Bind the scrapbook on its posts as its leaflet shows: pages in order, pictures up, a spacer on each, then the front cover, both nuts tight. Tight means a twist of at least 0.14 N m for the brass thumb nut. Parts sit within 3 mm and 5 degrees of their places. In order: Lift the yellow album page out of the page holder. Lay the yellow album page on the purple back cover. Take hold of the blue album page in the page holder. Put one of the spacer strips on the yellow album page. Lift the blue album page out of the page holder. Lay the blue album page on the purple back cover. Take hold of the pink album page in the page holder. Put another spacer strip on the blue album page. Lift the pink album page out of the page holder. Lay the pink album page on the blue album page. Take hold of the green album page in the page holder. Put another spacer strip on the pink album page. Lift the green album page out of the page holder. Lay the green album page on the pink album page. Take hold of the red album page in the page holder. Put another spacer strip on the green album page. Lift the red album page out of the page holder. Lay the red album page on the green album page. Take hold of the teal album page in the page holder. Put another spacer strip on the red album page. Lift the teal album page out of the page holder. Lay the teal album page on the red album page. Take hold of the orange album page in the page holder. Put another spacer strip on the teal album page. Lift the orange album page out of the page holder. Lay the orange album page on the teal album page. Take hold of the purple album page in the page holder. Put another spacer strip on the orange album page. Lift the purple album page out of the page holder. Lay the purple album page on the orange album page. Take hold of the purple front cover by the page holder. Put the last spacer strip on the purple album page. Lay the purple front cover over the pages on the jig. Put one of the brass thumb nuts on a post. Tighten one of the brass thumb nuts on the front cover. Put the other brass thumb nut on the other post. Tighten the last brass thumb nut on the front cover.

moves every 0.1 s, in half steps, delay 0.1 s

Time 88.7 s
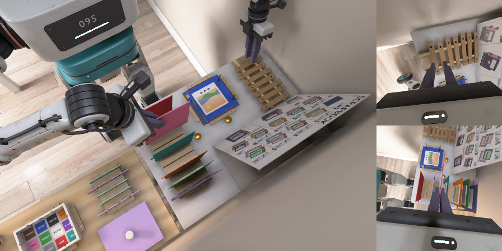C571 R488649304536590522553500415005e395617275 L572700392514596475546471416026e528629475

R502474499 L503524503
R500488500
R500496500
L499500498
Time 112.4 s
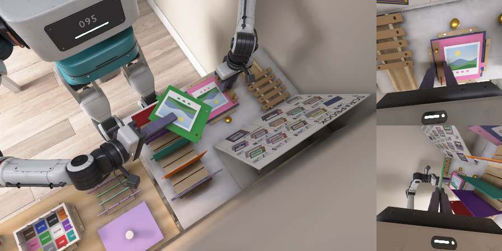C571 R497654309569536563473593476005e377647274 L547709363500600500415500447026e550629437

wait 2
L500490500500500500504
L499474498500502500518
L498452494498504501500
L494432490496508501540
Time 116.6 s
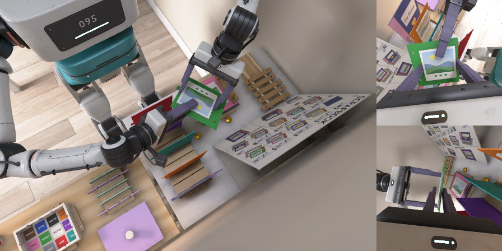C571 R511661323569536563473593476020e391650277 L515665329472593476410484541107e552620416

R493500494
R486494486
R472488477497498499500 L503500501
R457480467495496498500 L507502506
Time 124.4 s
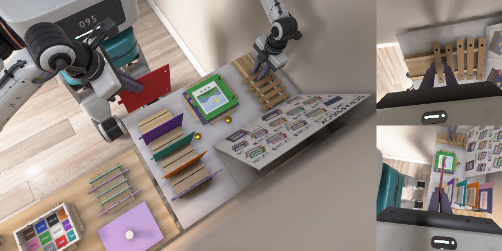C571 R473642326537590523553500415005e390613275 L581710380500600500552500415026e547628446

hold
hold
L500500500500500500483
hold
hold
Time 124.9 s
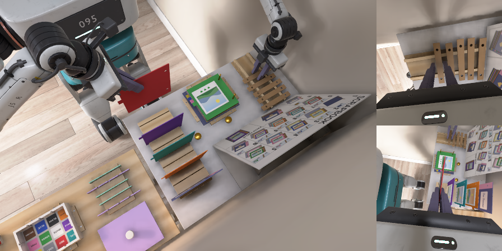C571 R473642327537590523553500415005e390613275 L581710380501600500552500415025e547628446

hold
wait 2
R505498496507506502500 L500490500
R510498494519512503500e490504497 L499478498
R519498488532522505500e487518494 L494464496500506500500
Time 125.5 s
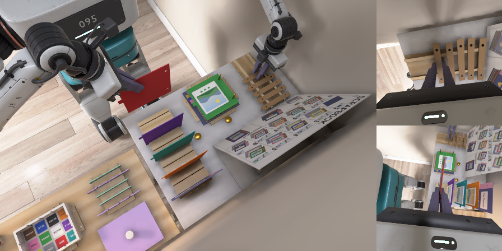C571 R473642326537590524551502414005e390614274 L581710381501600500552500415019e547628446

R528498483543534507500 L486454493501518502500
R534500478556542510500 L473454487501536502500
R539500474565548511500 L460460479500552500500
R542508470566550510500 L449472473500568500500
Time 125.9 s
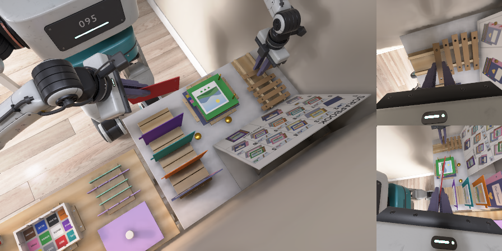C571 R479642323540581542529533410005e388620273 L578701379500600500539500408019e547627447

R542516470566550510500 L440482468501578502500
R544528470566550510500 L437486467501582502500
R545538467566550510500e465566503 L437486467501582502500
R541540469559544509500 L436486467501582502500
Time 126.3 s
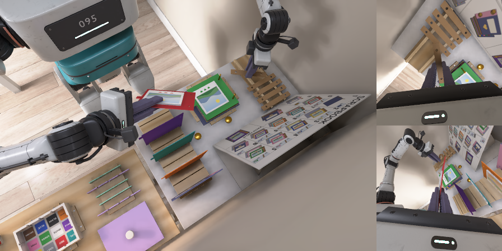C571 R488645316554558561494575434005e382635272 L566696372501600500484500401019e548626445

R534534472550538508500 L438486468500582500500
R524524480535528506500 L445492470500574500500e507492474
R515516488520516503500 L452502476501564502500e506490478
R506508493510508503500 L465512482501546502500
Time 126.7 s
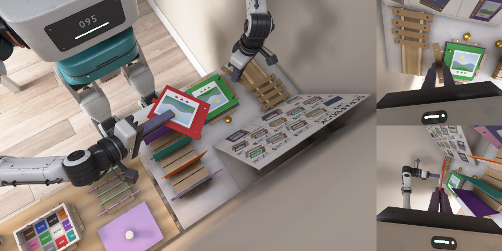C571 R496653310569538562475592471005e377646274 L552693365501600500431501428019e549626440

L478520487500528500500
L490520495498514501500
L497516499
hold
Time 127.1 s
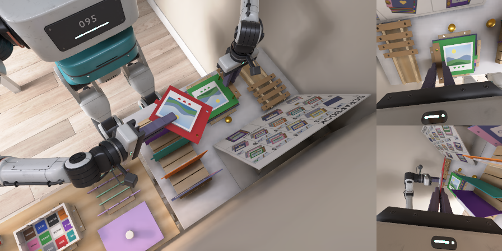C571 R496654310571536561473593476005e376647274 L547696362500600500415500447019e550626437

L500502500
hold
hold
L501504502
L501508502502500499500
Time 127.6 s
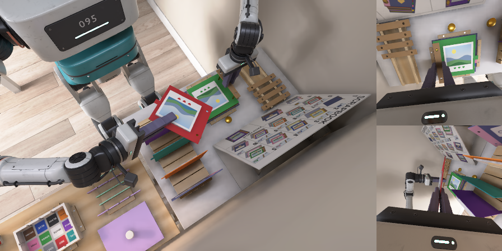C571 R496654310570536561473593476005e376647274 L547698362500600500415500447019e550626438

L501512502
L500518500
L500530500
L500540500
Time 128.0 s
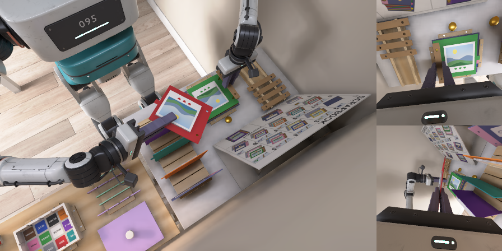C571 R496654310570536561473593476005e376647274 L547700363500600501415500447019e550627437

L500532500
L500520500500500500510
L500508500500500500507
hold
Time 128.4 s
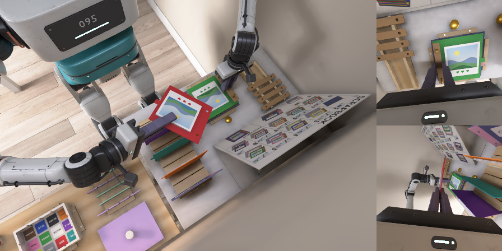C571 R496654310570536561473593476005e376646274 L547707363500600501415500447019e550628436

L500500500
hold
hold
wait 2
L500490500500500500505
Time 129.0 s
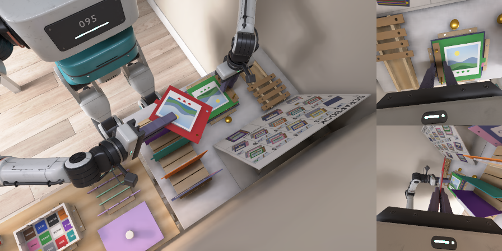C571 R496654310570536561473593476005e376647274 L547707363500600501415500447026e550628436

L500474500498500501519
L496452495498504501500
L490432487496510501540
L483416472493520503536
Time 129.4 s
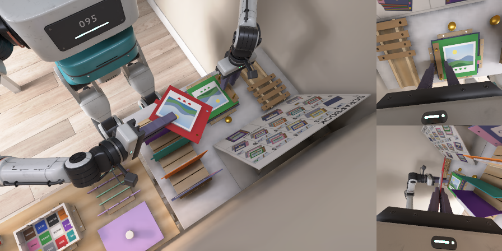C571 R496654310570536561473593476005e376647274 L546700362500600499414499449043e550627437

L476404460489530504539
L468400450485540506500e503470475
R503500501 L462400442483546507526
R507502508 L459404439481548507500
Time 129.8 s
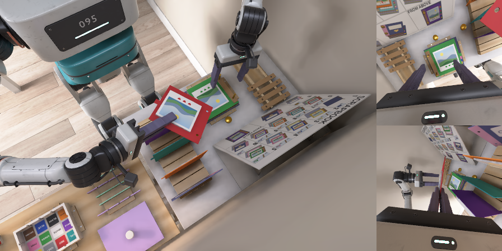C571 R496654310570536561473593476005e376647274 L540679353495599490404493473103e551622434

R517508515 L454412438481550507513
R530516527 L444430440481550507500
R543522537 L437450443481550507500
R548524541 L435474450481546507500e501492463
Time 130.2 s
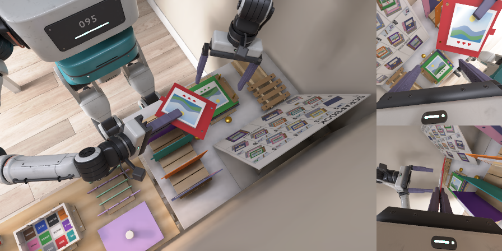C571 R501656314570536561473593476005e379648274 L529661339484597481402486512127e552617425

R548524539 L438492458483540507500e500498468
R536518531 L451500470489530504500e501502474
R523512519 L469502482493518505500e500504485
R510506509 L486500491495508504500e500504496
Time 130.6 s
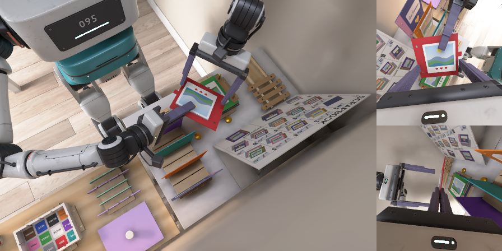C571 R510661322570536561473593476005e389649276 L517659331475594477409485539127e552617417

Le500502500
L500500500
hold
L500502500
L499508498
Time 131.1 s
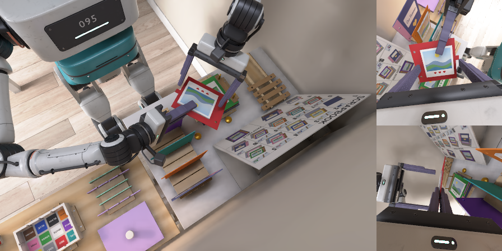C571 R511661322570536561473593476005e390650276 L516659331473593476410484542127e552617417

L498514494
L497520493498500501500
L496524491498500501495
L498520494
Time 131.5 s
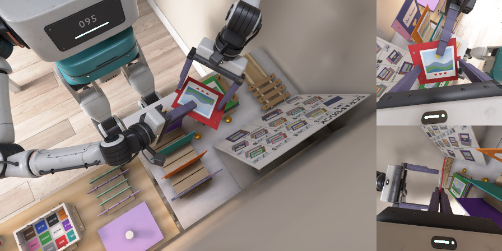C571 R511661322570536561473593476005e390650276 L516663330473593476410485542127e552618417

L498512494
hold
hold
L498502501500500500472
